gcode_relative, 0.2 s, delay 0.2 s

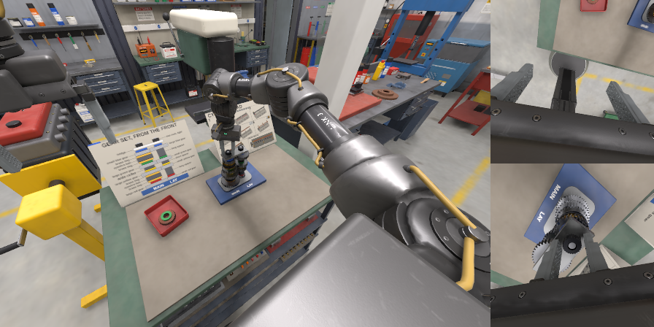R 653 -331 236, 0 0 -100, 67 75 0, 34. L 454 56 555, 0 0 -100, 0 -100 0, 110. Base. Head -35 43. Camera 119 -48 722, 60 -42 -68, -57 -82 0

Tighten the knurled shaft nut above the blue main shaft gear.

T1 G91 G1 X0.0 Y0.0 Z0.0 A0.0 B0.0 C25.7 S33.7
